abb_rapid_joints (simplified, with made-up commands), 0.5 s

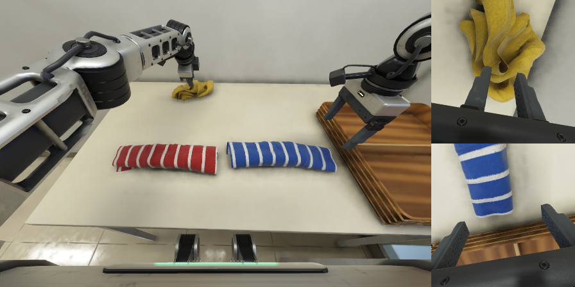R joints 126 71 -123 114 -80 86 -49, 385 -331 121, 1 0 -100, 100 -3 1, 96. L joints 91 -2 -105 20 -87 59 -67, 720 105 84, 47 -1 -88, 88 -3 47, 31. Torso joints 334. Base. Head 0 52. Camera 116 0 400, 62 0 -78, 0 -100 0
T_ROB_R: MoveAbsJ [125.8,70.7,-123.4,113.7,-79.9,86.2,-49.1], v10, fine, tool0;
T_ROB_R: g_MoveTo 96.4;
T_ROB_L: MoveAbsJ [90.6,-2.0,-104.8,19.7,-86.6,59.4,-67.4], v10, fine, tool0;
T_ROB_L: g_MoveTo 31.2;
Set_torso [333.5];
Set_base [0.0,0.0,0.0];
Set_head [-0.1,51.6];

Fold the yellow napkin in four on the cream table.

T_ROB_L: MoveAbsJ [92.9,8.4,-111.7,43.5,-97.2,47.0,-47.0], v200, fine, tool0;
